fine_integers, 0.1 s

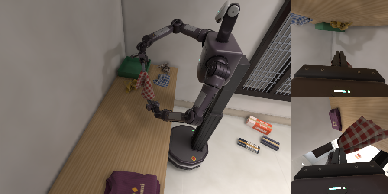R 543 23 455, -28 82 -50, -7 -54 -84, 2. L 497 42 160, 61 -79 -7, 79 61 0, 2. Base. Camera 347 992 1145, 13 -70 -70, -98 -20 2
54347,2329,45524,-21137,-879,3480,242,49661,4233,16009,7426,15171,-6976,198,0,0,0

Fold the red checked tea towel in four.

54342,2086,45344,-21135,-781,3439,0,49738,4565,16334,7559,15223,-6844,0,9,-3,3
